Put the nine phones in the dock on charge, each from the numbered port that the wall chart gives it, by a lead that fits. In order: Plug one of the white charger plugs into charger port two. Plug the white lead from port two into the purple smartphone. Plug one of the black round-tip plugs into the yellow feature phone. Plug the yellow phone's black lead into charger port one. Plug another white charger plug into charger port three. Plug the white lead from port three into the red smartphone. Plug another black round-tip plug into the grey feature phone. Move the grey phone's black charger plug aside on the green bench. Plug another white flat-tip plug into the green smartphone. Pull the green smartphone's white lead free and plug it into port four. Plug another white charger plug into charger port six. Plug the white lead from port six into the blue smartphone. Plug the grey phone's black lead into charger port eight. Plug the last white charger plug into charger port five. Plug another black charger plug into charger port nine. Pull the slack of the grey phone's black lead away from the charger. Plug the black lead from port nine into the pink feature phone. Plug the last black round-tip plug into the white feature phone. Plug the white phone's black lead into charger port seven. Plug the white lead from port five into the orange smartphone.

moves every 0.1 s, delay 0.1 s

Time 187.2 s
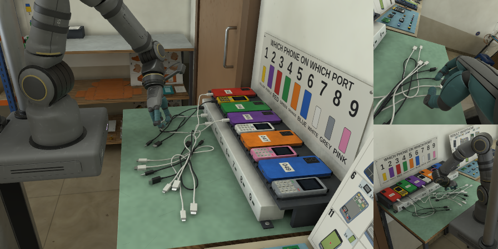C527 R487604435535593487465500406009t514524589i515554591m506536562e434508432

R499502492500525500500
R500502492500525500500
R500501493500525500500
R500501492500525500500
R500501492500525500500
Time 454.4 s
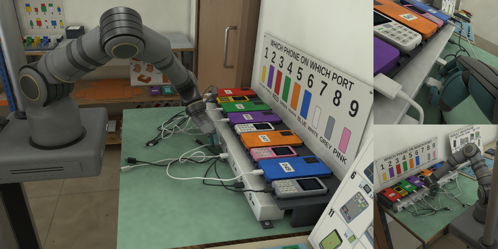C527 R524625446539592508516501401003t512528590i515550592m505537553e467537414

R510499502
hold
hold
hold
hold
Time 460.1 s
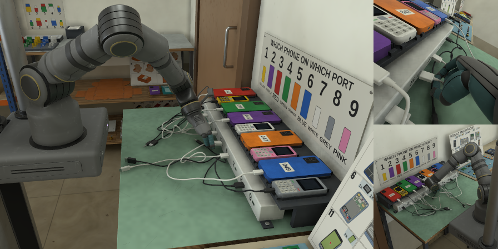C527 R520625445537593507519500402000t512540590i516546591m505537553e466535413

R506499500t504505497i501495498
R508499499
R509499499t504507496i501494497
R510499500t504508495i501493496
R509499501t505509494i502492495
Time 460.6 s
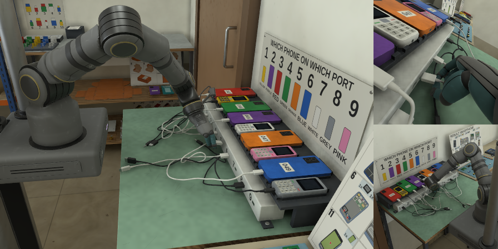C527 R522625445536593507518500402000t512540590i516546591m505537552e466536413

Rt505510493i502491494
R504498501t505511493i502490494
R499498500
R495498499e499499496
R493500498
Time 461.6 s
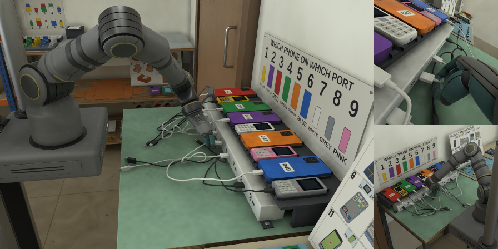C527 R521625445537593507519500402000t511540590i516546592m505537553e466536412

Rt504506497i501495497
Rt504505497
Rt503506496
Rt503502498i500497498m500500501
Rt503492501i499505499m500499505
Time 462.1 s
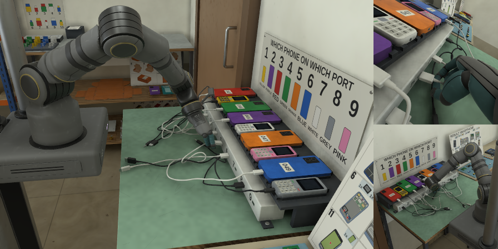C527 R521625445537593507519500402000t511539590i516546591m505537553e466536412

Rt502483501i498512500m500500505
Rt501481501i498513501m500498506
Rt501483500i499510501m500500505
Rt501492500i500504500m500500504
Rt501498499
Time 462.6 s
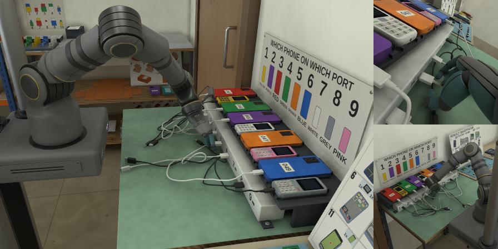C527 R521625445537593507519500402018t514518591i514560592m505536561e466536412

Rt500501500
hold
Rt500501500
hold
R500499500
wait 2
R502499500
R505498500
R507497500
R508497500
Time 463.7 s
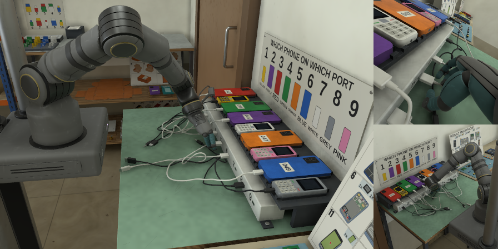C527 R522625445537593507518500402017t514519591i514560592m505536562e466536412

R506498500
R504499500
hold
hold
hold
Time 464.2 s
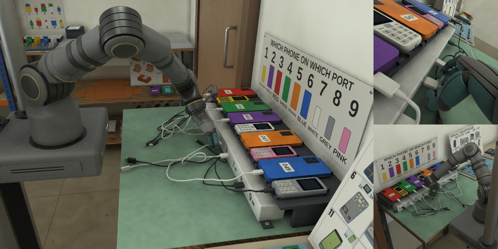C527 R523624445537593507518500402017t514519591i514560592m505536562e466536413

R500500500
R500501500t500502500i500497500
Rt500505500i500495500
Ri500495500
Ri500495500
Ri500495500
Rt500502500i500495500
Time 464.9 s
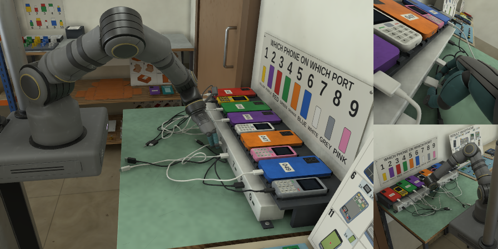C527 R523625445537593507519500402008t514524591i515553592m505536562e467536413

Rt500502500i500499500
Rt500503500
Rt500499499i500498499
Rt500501498i501495498m500500499
Rt501504498i502492497m500500497
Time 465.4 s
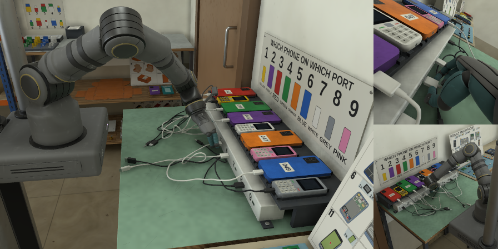C527 R523625445537593507518500402006t514525590i515551592m505536562e467536413

Rt501505498
Rt501506498m500500497
Ri500494497m500500497
hold
Ri501493497m500500497
hold
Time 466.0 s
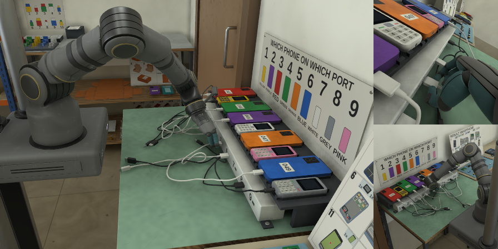C527 R523625445537593507519500402005t515526590i515550592m506537556e467536413

hold
Rm500501498
R501500500
hold
R501501501
hold
R501501501
hold
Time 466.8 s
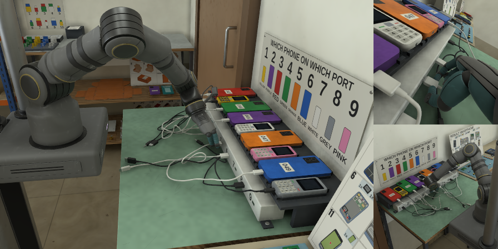C527 R523625445537593507518500402005t515526590i516550592m506538553e467537413

hold
Rt501511495i502488493
R502500501t502518490i503482487m500500501
R503500501t503522487i504478483
R504500501t503523486m500500499
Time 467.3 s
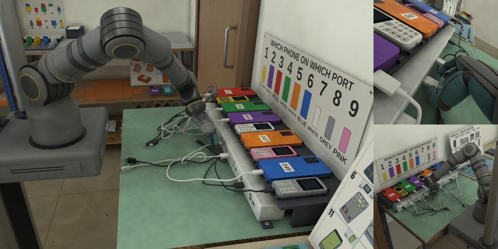C527 R523625446537593507518500402005t515526590i516550592m505537554e467537413

R505500501
R506500502i505477483
R506500502i505477482
R506499502
hold
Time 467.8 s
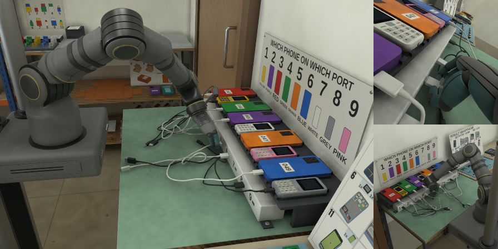C527 R524625446536593507518500402003t512528590i515550592m506537553e467537413

hold
R505499502
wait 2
R504500501t506519489i505479485
R502501501t506518490i505480486
R503502501t506517491
Ri504481487
R504502501t505516492i504482488
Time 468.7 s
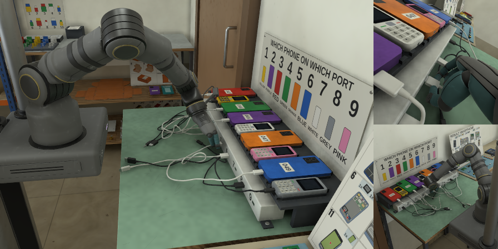C527 R524625446537593507518500402004t513528590i515550592m506537553e467537413

R505501501
R506501502
Rt505516492
R507501502
hold
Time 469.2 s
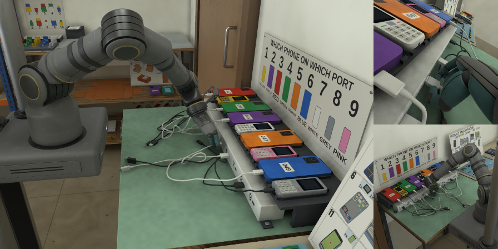C527 R525626446537593507518500402004t513527590i515550592m506537553e468538414

R507500502
R506500502i504483489
hold
hold
R506500501t504515493i503484491
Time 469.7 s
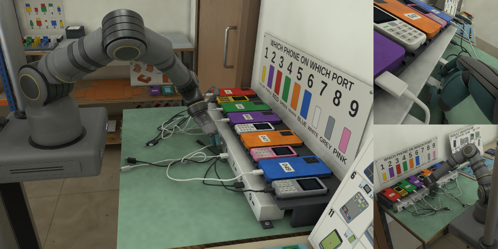C527 R525626446537593507518500402004t513527590i515549591m506537553e468538414

Rt504513494i503486492
R503500501
R500500500t505512495i503487493
R498500500t505511495
R498500499i503488493
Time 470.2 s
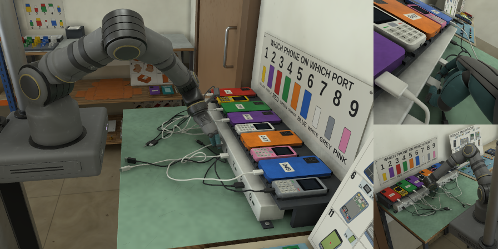C527 R525626446537593507518500402004t515527590i515549591m506537553e467537414

R498500500i503488494
Rt502511495i502489494
hold
hold
Rt501505498i501494497
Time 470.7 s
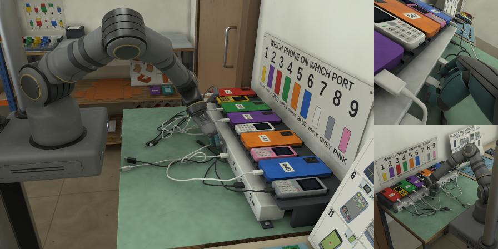C527 R524626446537593507519500402004t516527590i515549591m506537553e467537414

Rt500499500i500499500
Ri500501500
Rt500499500i500501500
Rt500498500i500502500
R500500499t500497500i500502499
Rt499493501i499508499m500499504
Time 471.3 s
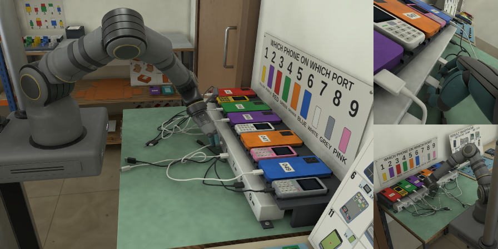C527 R524626446537593507519500402008t516524590i515552592m506537553e467537414

Rt499496500m500499506
Rt499498500i499505500m500499506
Rm500500505
Rm500500504
hold
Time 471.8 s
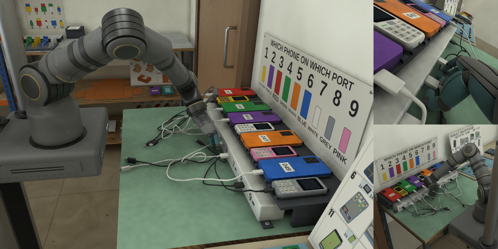C527 R524626446537593507519500402016t515519591i514559591m506536560e467537414

R496493499500501500500i500499500
R490481498500503500500
R481470497500508500500e486482496
R472465495500515500500
R470469495500520500500
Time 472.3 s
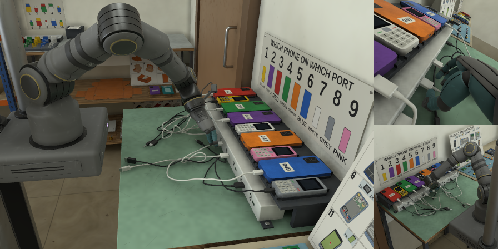C527 R521619445537593505514500401016t515519591i514559591m506536562e463532413

R473478495500523500500
R478487496499525501500
R483494496499525501500
R485497497500526501500
R486499496500525500500
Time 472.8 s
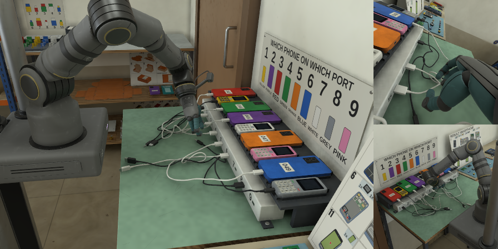C527 R511612443537593493481500402015t515519591i514559591m506536562e462530415

R486499496500525500500
R486499496500525500500e507509502
R487499496500525501500
R487499497500525501500
R487499497500525501500
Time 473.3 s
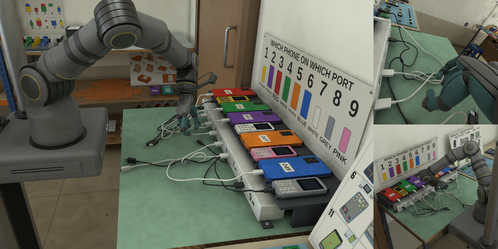C527 R505612441532593481448500415015t515519591i514559591m506536562e465533416

R486499496500525500500
R487499496500525500500
R487499496500525500500
R487499496500525500500
R487500496500525500500
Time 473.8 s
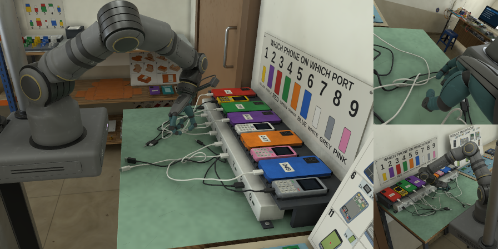C527 R499611439523593471421500438015t515519591i514559591m506536562e466534415

R487499496500525500500
R487499496500525501500
R487499496500525501500e499503490
R487499495500525501500e498503488
R487500495500525500500
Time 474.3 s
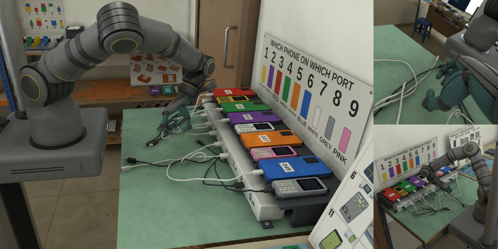C527 R493611438512593464405500469015t515519591i514559591m506536562e465535412

R487500496500525500500
R488501496500525500500
R489502496500525500500
R489503496500525500500
R490504496500525500500
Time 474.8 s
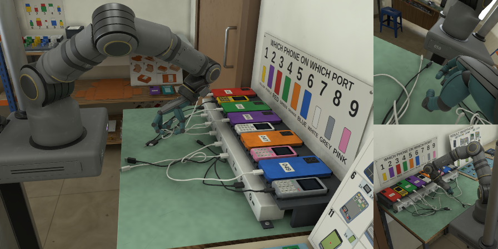C527 R488612436499593462400500504015t515519591i514559591m506536562e463534408

R490504496500525501500
R490504496500525501500
R490504495500525500500
R489503495500525500500e489502477
R489503495501525500500e487508470
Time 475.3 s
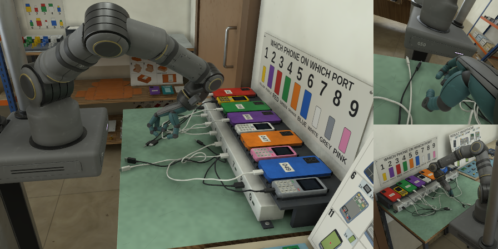C527 R483613434485592465408500539015t515519591i514559591m506536562e460533402

R489504496501525500500e486514465
R489504496500525500500e484517464
R490504496500525500500e481518464
R490503495500525500500e479519464
R490503495501525500500e477518467
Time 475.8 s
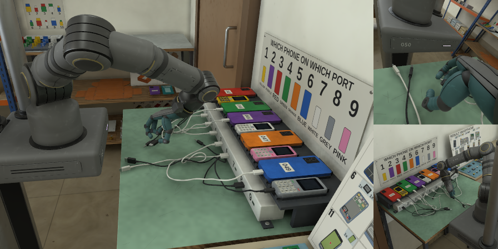C527 R478615433475593472427501568015t515519591i514559591m506536562e453540388

R489503495501525500500e474516469
R489504496500525500500e472514472
R489504496500525500500e471510476
R489504496500525500500e469510478
R490503495500525500500e466509479
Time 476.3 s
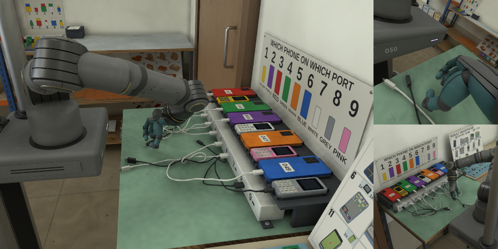C527 R474617432467593482452501588015t515519591i514559591m506536562e444544378

R489503495501525500500
R490503496501524500500e465504485
R490504496500523500500e465506486
R492503497500519500500e471508489
hold
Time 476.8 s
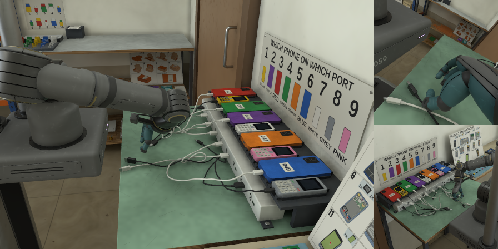C527 R469618430463593495488500599015t515519591i514559591m506536562e428547370

hold
hold
hold
R498502498500504501500t500503500i500498501
R495505496500509501500t500505500i501496501
